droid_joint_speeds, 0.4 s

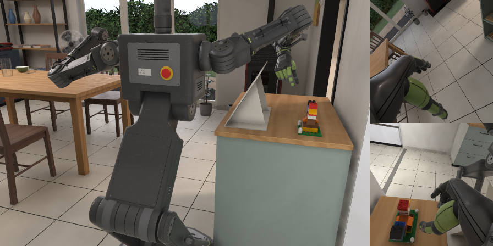R joints 128 49 -146 82 -63 115 39, 373 -465 1025, -10 -45 -89, -97 23 0, 40, tips 15 9 124, 15 84 126, 6 44 74, -10 40 66, -21 39 60. L joints -3 68 33 118 72 -91 15, 388 444 1027, 0 0 -100, -100 0 0, 96, tips 15 12 123, 21 -106 124, 4 -106 125, -13 -107 122, -28 -104 102. Torso joints 402. Base. Camera -1017 -465 1265, 89 33 -31, 35 -94 0

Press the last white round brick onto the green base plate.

done
